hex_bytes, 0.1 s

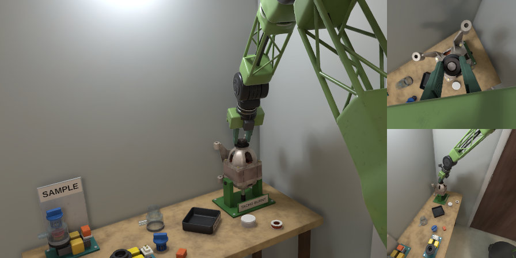R 131 499 1303, -10 90 43, 98 0 22, 34. Camera 1513, -2 32 95, 100 7 0

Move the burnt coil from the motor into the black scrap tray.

8287FD7B1800800800BA4
